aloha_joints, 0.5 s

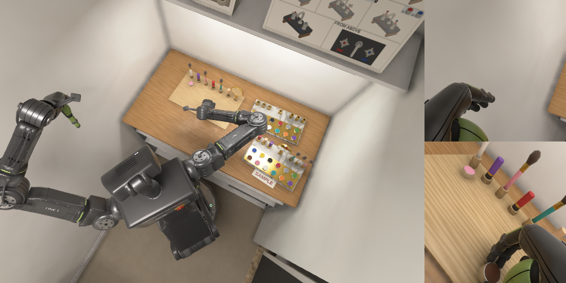R joints 67 83 -91 125 34 -73 97, 394 -413 31, 0 -1 -100, 76 -65 0, 24, tips 15 28 124, 24 67 125, 6 67 125, -10 40 64, -21 40 58. L joints -34 147 91 88 106 -101 57, 401 128 535, 0 0 -100, -100 0 0, 96, tips 15 12 123, 21 -106 124, 4 -106 125, -13 -107 122, -28 -104 102. Torso joints 446. Base. Camera -180 -152 1304, 28 -15 -95, -48 -88 0
[-0.594, 2.569, 1.587, 1.529, 1.848, -1.769, 0.988, 1.00, 0.015, 0.012, 0.123, 0.021, -0.106, 0.124, 0.004, -0.106, 0.125, -0.013, -0.107, 0.122, -0.028, -0.104, 0.102, 1.161, 1.457, -1.580, 2.179, 0.601, -1.273, 1.687, 0.25, 0.015, 0.028, 0.124, 0.024, 0.067, 0.125, 0.006, 0.067, 0.125, -0.010, 0.040, 0.064, -0.021, 0.040, 0.058, 0.446, 0.000, 0.000, 0.000]

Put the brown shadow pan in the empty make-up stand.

[-0.592, 2.569, 1.587, 1.531, 1.849, -1.769, 0.990, 1.00, 0.015, 0.012, 0.123, 0.021, -0.106, 0.124, 0.004, -0.106, 0.125, -0.013, -0.107, 0.122, -0.028, -0.104, 0.102, 1.195, 1.616, -1.528, 2.246, 0.692, -1.261, 1.600, 0.09, 0.015, 0.038, 0.122, 0.022, 0.061, 0.124, 0.006, 0.061, 0.124, -0.010, 0.040, 0.059, -0.021, 0.040, 0.055, 0.446, 0.000, 0.000, 0.000]
